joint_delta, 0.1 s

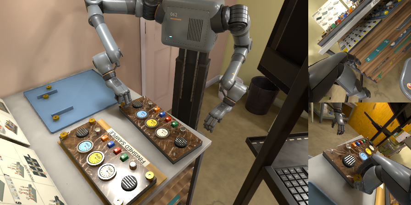R joints 70 80 -92 120 103 -29 -36, 481 -170 931, 1 -1 -100, 24 97 -1, 22, tips 17 28 123, 25 68 125, 6 65 124, -14 43 56. L joints -52 17 -9 132 32 -47 -37, 253 251 782, 0 0 -100, -87 50 0, 80, tips 17 2 123, 28 -94 124, 6 -95 125, -17 -96 121. Torso joints 735. Base. Camera 1131 312 1533, -72 -35 -60, -44 90 1

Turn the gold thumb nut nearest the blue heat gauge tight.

R496495537479577443397503t500499500i500502500m500502500r500500500 L501500500499500499500501t500500500m500501500r500500500 B500500500
